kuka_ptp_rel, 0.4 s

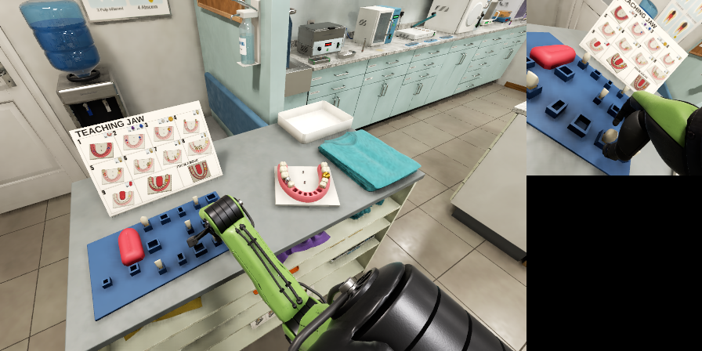R joints 11 10 113 -87 10, 519 -229 57, -1 -7 -100, 99 -17 1, 23, tips 15 20 125, 15 74 126, 6 43 74, -10 40 66. Torso joints 780. Base. Head -42 42. Camera 112 -56 662, 55 -50 -67, -67 -74 0

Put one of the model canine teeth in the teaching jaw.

PTP_REL {A1 -0.33, A2 0.03, A3 -0.60, A4 0.81, A5 0.07}
GRIP(21.0)
SET_thumb({thumb_x 0.0, thumb_y 3.0, thumb_z 0.0})
SET_index({index_x 0.1, index_y -2.9, index_z 0.0})
